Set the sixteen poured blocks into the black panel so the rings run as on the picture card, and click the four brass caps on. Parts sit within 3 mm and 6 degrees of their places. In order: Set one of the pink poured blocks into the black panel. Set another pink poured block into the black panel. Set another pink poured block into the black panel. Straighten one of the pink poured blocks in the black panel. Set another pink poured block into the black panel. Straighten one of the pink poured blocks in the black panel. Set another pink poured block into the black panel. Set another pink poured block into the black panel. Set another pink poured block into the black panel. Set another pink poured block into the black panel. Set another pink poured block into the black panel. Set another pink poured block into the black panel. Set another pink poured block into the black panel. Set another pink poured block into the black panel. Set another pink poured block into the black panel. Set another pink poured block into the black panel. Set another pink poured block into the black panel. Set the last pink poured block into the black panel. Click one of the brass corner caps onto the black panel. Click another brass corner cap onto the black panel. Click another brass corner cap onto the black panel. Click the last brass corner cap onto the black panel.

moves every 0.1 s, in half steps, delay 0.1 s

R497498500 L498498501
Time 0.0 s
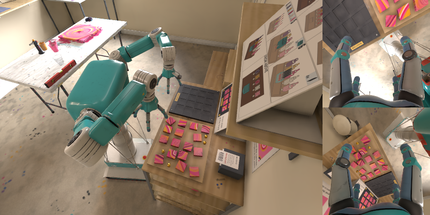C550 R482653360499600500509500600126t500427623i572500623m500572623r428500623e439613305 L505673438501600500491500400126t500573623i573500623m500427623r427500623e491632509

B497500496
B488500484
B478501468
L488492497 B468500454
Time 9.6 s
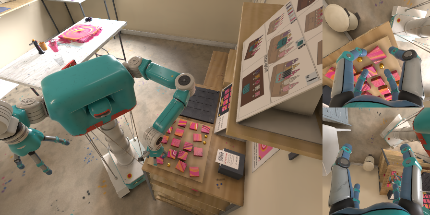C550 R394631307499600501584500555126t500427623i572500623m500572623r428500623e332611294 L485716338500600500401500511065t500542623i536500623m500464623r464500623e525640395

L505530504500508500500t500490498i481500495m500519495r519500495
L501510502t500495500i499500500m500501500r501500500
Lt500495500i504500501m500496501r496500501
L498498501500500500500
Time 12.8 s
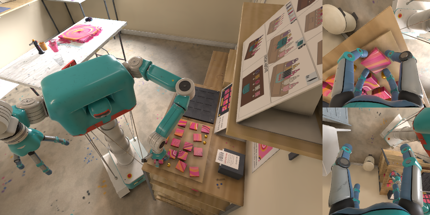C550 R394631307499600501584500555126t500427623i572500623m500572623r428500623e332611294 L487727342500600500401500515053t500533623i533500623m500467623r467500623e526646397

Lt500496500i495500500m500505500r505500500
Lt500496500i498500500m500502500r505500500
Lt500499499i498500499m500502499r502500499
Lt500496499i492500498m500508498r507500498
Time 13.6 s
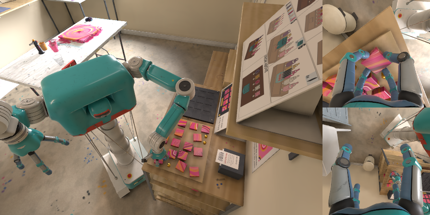C550 R394631307499600501584500555126t500427623i572500623m500572623r428500623e332611294 L487727342500600500401500515045t500529623i529500623m500471623r471500623e526646397

L501470504500498500500m500513496
L503462510500496500500
L510464530500492500500
L520474557500484500500
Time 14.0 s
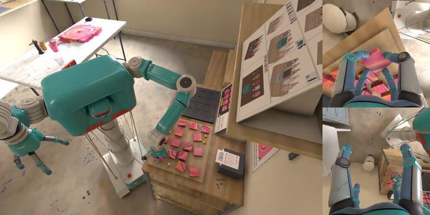C550 R394631307499600501584500555126t500427623i572500623m500572623r428500623e332611294 L488720345500600500401500512045t500529623i529500623m500471623r471500623e528641400

L531484586500474500500
L540494609503468500500
L546498623503464500500
L546496627503462500500
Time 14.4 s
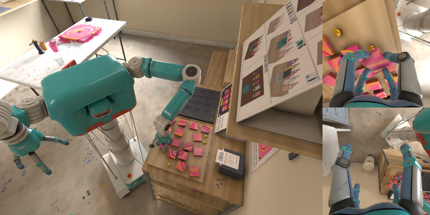C550 R394631307499600501584500555126t500427623i572500623m500572623r428500623e332611294 L497718367499600501401500488045t500529623i529500623m500471623r471500623e537638421

L545496626503464500500e518472623
L545498626503464500500
L547498624502464499500
L547498624502464499500
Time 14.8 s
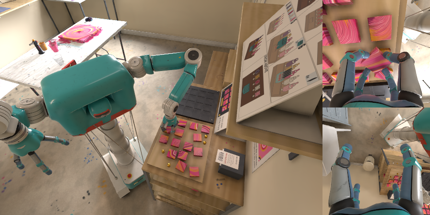C550 R394631307499600501584500555126t500427623i572500623m500572623r428500623e332611294 L507718394499600502408500461045t500529623i529500623m500471623r471500623e539632450

L545496626504464499500
L545496626504464499500
L546496627502462499500
L546498627502462499500
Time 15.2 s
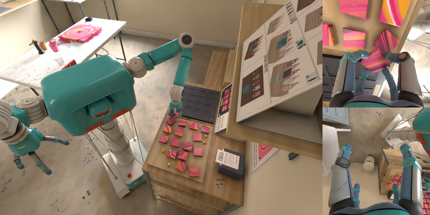C550 R394631307499600501584500555126t500427623i572500623m500572623r428500623e332611294 L518718422498600503422501437045t500529623i529500623m500471623r471500623e528623479

L546498627504464499500
L547496624504464499500e423464574
L547496624503464498500
L546500623503464498500
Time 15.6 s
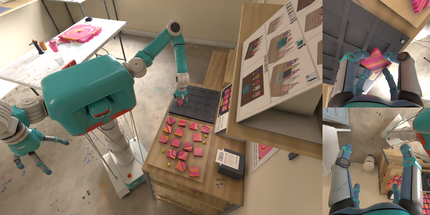C550 R394631308499600501584500555126t500427623i572500623m500572623r428500623e332611294 L528718449498600504443502418045t500529623i529500623m500471623r471500623e511615496

L541502616503466498500
L535504596502472499500
L526506570502480499500e482500513
L513508538502490499500e495504506
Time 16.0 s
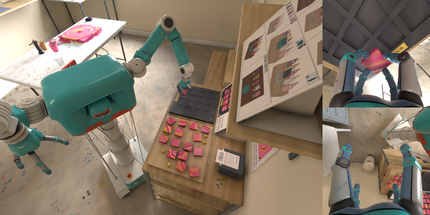C550 R394631308499600501584500555126t500427623i572500623m500572623r428500623e332611294 L536720469498600505461504408045t500529623i529500623m500471623r471500623e504611500

L505506516
L502504506501498502500
hold
hold
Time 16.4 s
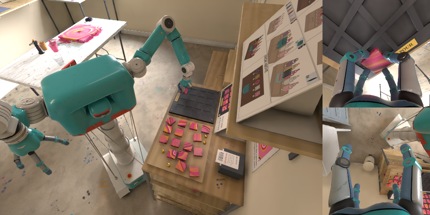C550 R394631308499600501584500555126t500427623i572500623m500572623r428500623e332611294 L537721472497600506464504407045t500529623i529500623m500471623r471500623e504612501

hold
hold
hold
hold
L499506496
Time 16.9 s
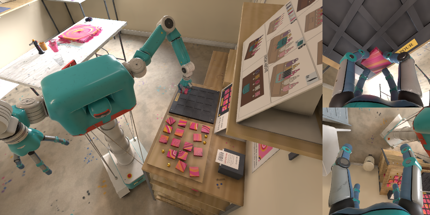C550 R394631308499600501584500555126t500427623i572500623m500572623r428500623e332611294 L537721472497600506464504407045t500529623i529500623m500471623r471500623e504612501

L500512493
L501514492
L501512492
L501508494
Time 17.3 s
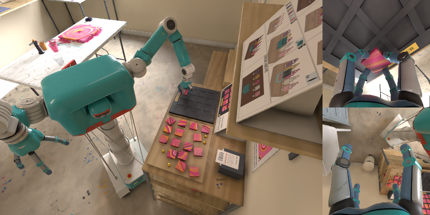C550 R394631308499600501584500555126t500427623i572500623m500572623r428500623e332611294 L537725470497600506464504407045t500529623i529500623m500471623r471500623e508613499

L499506498499500498500
L499504498
L500502497497500500500
L501502502493500498500
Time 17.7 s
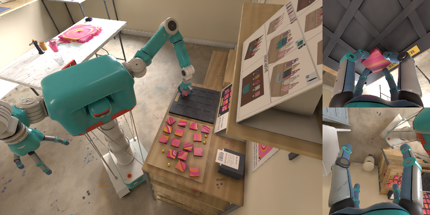C550 R394631308499600501584500555126t500427623i572500623m500572623r428500623e332611294 L537726469498600505464504407045t500529623i529500623m500471623r471500623e509614498

L500504503491500494500
L498502504492500496500
hold
L500502503500500500500
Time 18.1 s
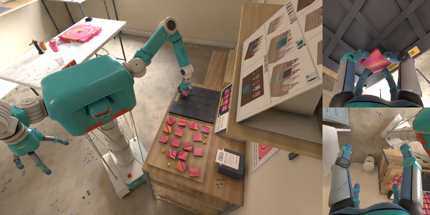C550 R394631308499600501584500555126t500427623i572500623m500572623r428500623e332611294 L537726470500600500464500407045t500529623i529500623m500471623r471500623e507613499

hold
hold
L500496503
L500490503501500502500
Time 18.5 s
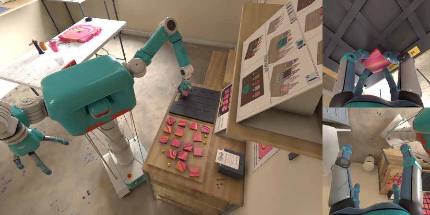C550 R394631308499600501584500555126t500427623i572500623m500572623r428500623e332611294 L537726470500600500464500407045t500529623i529500623m500471623r471500623e507613499

L498486501505500504500
L498484501509500506500
L500488500508500504500
L501494502
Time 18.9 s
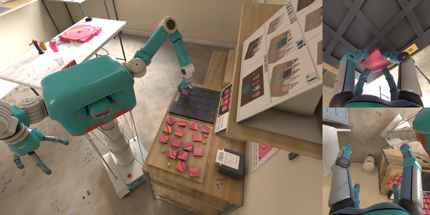C550 R394631308499600501584500555126t500427623i572500623m500572623r428500623e332611294 L537724470498600505464504407045t500529622i529500623m500471623r471500623e507613499

hold
hold
hold
hold
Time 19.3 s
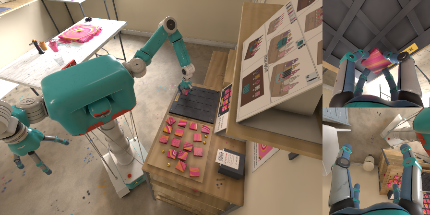C550 R394631308499600501584500555126t500427623i572500623m500572623r428500623e332611294 L537724470497600506464504407045t500529622i529500623m500471623r471500623e507613499

L498500497
L497500492
L496500491
L496502491
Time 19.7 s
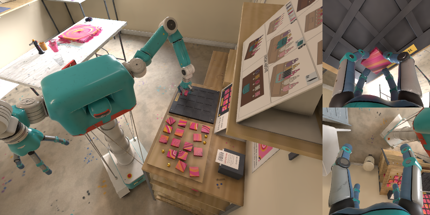C550 R394631308499600501584500555126t500427623i572500623m500572623r428500623e332611294 L537724469497600506464504407045t500529622i529500623m500471623r471500623e508613498

L496502491500498500500
L497502492
L498504497
L499504498
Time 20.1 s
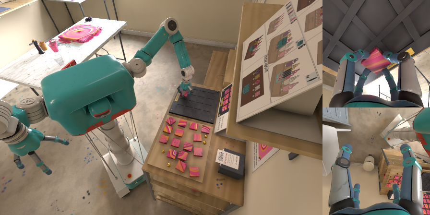C550 R394631308499600501584500555126t500427623i572500623m500572623r428500623e332611294 L536725467497600505465504406045t500529622i529500623m500471623r471500623e509613498

L500504497
L502502496
L502500496
L502500499
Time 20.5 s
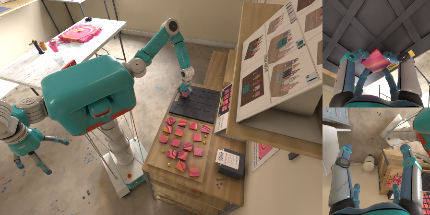C550 R394631308499600501584500555126t500427623i572500623m500572623r428500623e332611294 L537726467497600506465504407045t500529622i529500623m500471623r471500623e510614497

L500500500
L500500500499500498500
L498500501496500498500
L498500504492500496500
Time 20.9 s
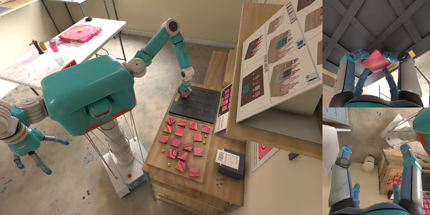C550 R394631308499600501584500555126t500427623i572500623m500572623r428500623e332611294 L536727467498600504465503407045t500529622i529500623m500471623r471500623e510614497

hold
hold
hold
hold
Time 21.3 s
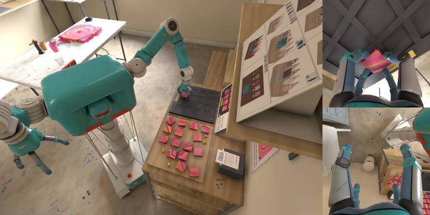C550 R394631308499600501584500555126t500427623i572500623m500572623r428500623e332611294 L536727467499600502465501406045t500529622i529500623m500471623r471500623e509613498

hold
L498500501
hold
hold
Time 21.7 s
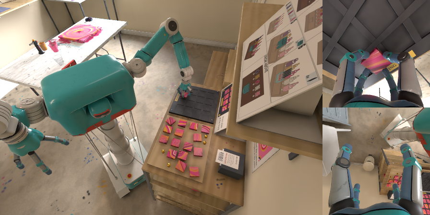C550 R394631308499600501584500555126t500427623i572500623m500572623r428500623e332611294 L536727467499600502465501406045t500529622i529500623m500471623r471500623e509614497

Lt500494498i490500497m500510497r510500497
Lt500498499i497500499m500504499r503500499
Lt500501500i501500500m500499500r499500500
L498500501t500502500i502500500m500498500r498500500
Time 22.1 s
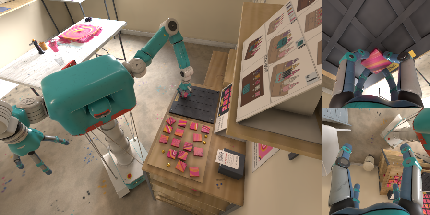C550 R394631308499600501584500555126t500427623i572500623m500572623r428500623e332611294 L536727467499600502465501406047t500530622i530500623m500470623r470500623e509614497

Lt500503500i502500500m500497500r497500500
L498498501r498500500
Lt500501500i501500500m500499500
L501494502
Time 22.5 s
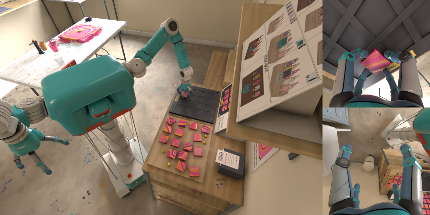C550 R394631308499600501584500555126t500427623i572500623m500572623r428500623e332611294 L536727467499600502465501406052t500533622i533500623m500467623r467500623e509614497

L501490502
L500484500i501500500m500499500
L499480498t500501500r499500500
L498476494500496500500e482498513
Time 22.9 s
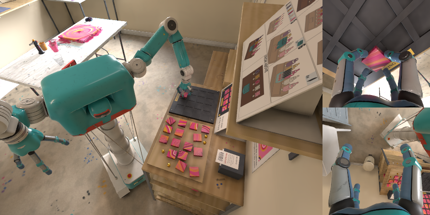C550 R394631308499600501584500555126t500427623i572500623m500572623r428500623e332611294 L536724467499600502465502406053t500533622i533500623m500467623r467500623e507612499

L495472484500492500500t500501501i501500500
L491476454499478498500
L484486427499464498500r499500500
L474494400499450498500
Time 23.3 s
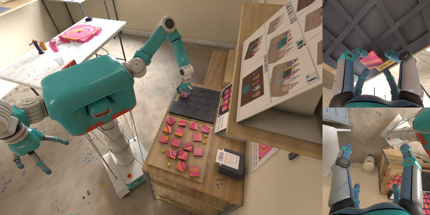C550 R394631308499600501584500555126t500427623i572500623m500572623r428500623e332611294 L534720457500600501481501402054t500534623i534500623m500466623r466500623e508613499

L465498384499442498500
L454498380499436498500
L445498384499436498500
L436500386499436498500
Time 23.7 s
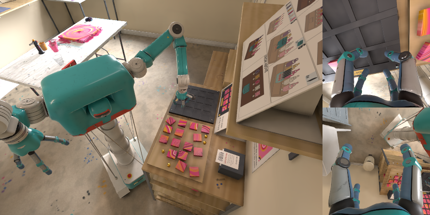C550 R394631308499600501584500555126t500427623i572500623m500572623r428500623e332611294 L526720435500600501520501402054t500534623i534500623m500466623r466500623e518618491

L431504392499436498500
L435506409497444500500
L442506428497454500500e543532414
L462506458499470498500
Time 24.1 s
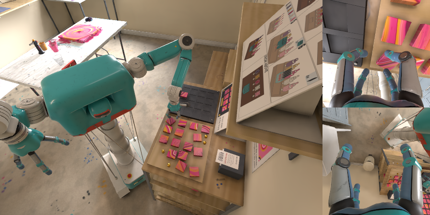C550 R394631307499600501584500555126t500427623i572500623m500572623r428500623e332611294 L510721412500600500562500422054t500534623i534500623m500466623r466500623e534628468

L480506480500486500500
L492506493
L497502500498498501500
L498500501
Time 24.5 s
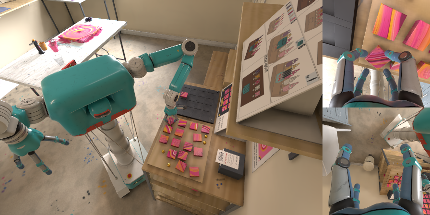C550 R394631308499600501584500555126t500427623i572500623m500572623r428500623e332611294 L507723409500600500567500426054t500534623i534500623m500466623r466500623e536630463

hold
hold
hold
hold
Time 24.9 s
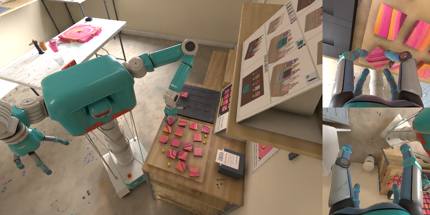C550 R394631307499600501584500555126t500427623i572500623m500572623r428500623e332611294 L507723409500600500567500426054t500534623i534500623m500466623r466500623e536630463

L499502498
L498508494
L498514494
L499516496
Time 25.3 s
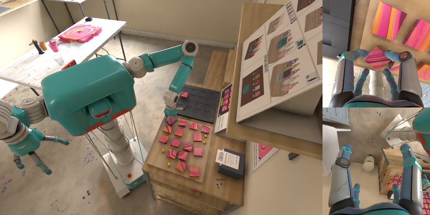C550 R394631308499600501584500555126t500427623i572500623m500572623r428500623e332611294 L507724408500600500568500426054t500534623i534500623m500466623r466500623e537631462

L499514498
L500508500
L500504500
L498500501
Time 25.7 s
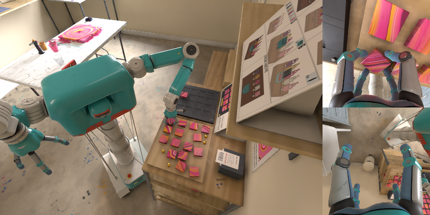C550 R394631308499600501584500555126t500427623i572500623m500572623r428500623e332611294 L507727407500600500567500426054t500534623i534500623m500466623r466500623e538634460

hold
hold
Lt500495500i496500500m500504500r504500500
Lm500505500
